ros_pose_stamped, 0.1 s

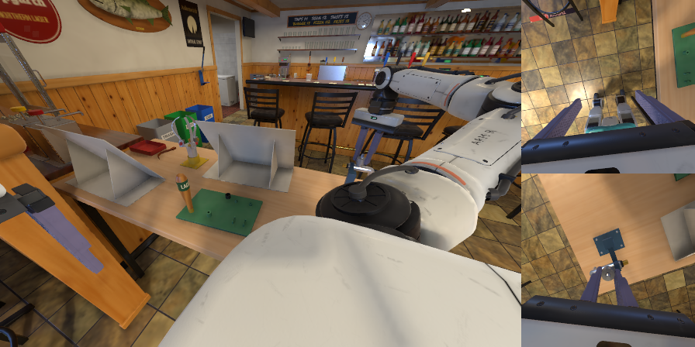R -4 -736 1080, -1 1 -100, 89 -45 -1, 29. L 372 -32 1156, 0 0 -100, 0 -100 0, 128. Base. Head -66 34. Camera 106 -80 1394, 34 -75 -57, -91 -41 0
right_pose: {position: {x: -0.0045, y: -0.7361, z: 1.0798}, orientation: {x: -0.852, y: -0.523, z: -0.001, w: 0.007}}
right_gripper: {position: 0.0288}
left_pose: {position: {x: 0.3717, y: -0.0318, z: 1.1559}, orientation: {x: 1.000, y: 0.001, z: 0.000, w: 0.000}}
left_gripper: {position: 0.1280}
base: {forward: 0.0000, left: 0.0000, turn_left: 0.000}
head: {pan: -1.150, tilt: 0.602}

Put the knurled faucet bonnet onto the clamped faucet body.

right_pose: {position: {x: -0.0049, y: -0.7374, z: 1.0788}, orientation: {x: -0.852, y: -0.523, z: 0.001, w: 0.007}}
right_gripper: {position: 0.0000}
left_pose: {position: {x: 0.3715, y: -0.0320, z: 1.1558}, orientation: {x: 1.000, y: 0.001, z: 0.000, w: 0.000}}
base: {forward: 0.0001, left: -0.0001, turn_left: 0.000}
head: {pan: -1.149, tilt: 0.601}
